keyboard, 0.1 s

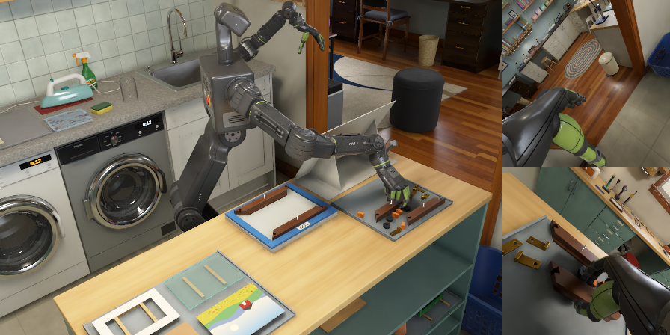R 457 1027 1471, 0 100 0, 64 0 -77, 35, tips 15 22 124, 24 72 125, 6 72 125, -10 40 66, -21 39 59. L 246 730 2342, 0 100 0, -97 0 -26, 96, tips 15 12 123, 21 -106 124, 4 -106 125, -13 -107 122, -28 -104 102. Base. Camera 1061, -3 50 86, 100 6 0

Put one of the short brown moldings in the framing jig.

R> x11 index 0 -1 0
